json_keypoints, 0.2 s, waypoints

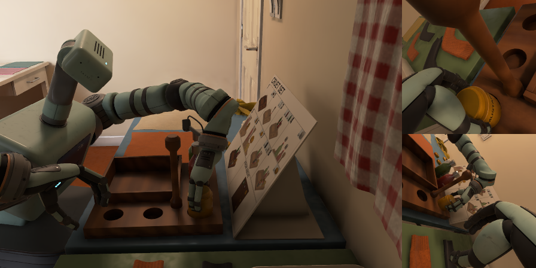R 417 -356 172, 38 14 -91, 52 79 34, 40, tips 13 13 104, 18 66 105, 4 65 105. L 559 -129 65, -6 17 -98, 15 97 16, 50, tips 13 -7 105, 17 -69 105, 4 -69 105. Base. Camera 671 -783 482, -15 92 -37, 99 15 -2
{"right": {"points": [371.0, -372.4, 281.6, 401.2, -379.3, 161.8, 432.1, -332.0, 181.9], "thumb": [12.7, 13.1, 104.3], "index": [17.6, 65.8, 105.1], "middle": [3.6, 65.4, 105.3]}, "left": {"points": [566.3, -149.6, 182.6, 564.4, -94.6, 70.3, 553.7, -162.9, 58.9], "thumb": [12.6, -6.6, 104.7], "index": [17.5, -69.3, 105.3], "middle": [3.8, -69.2, 105.1]}, "base": [0.0, 0.0, 0.000]}

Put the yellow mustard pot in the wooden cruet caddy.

{"right": {"points": [370.9, -372.4, 281.5, 401.1, -379.2, 161.8, 431.9, -332.0, 181.8], "thumb": [12.9, 13.3, 104.1], "index": [17.5, 65.9, 105.1], "middle": [3.6, 65.5, 105.2]}, "left": {"points": [565.9, -149.5, 181.0, 562.9, -101.8, 67.5, 554.5, -155.5, 58.5], "thumb": [13.9, -25.8, 102.7], "index": [16.9, -56.7, 103.6], "middle": [3.6, -62.2, 104.2]}}
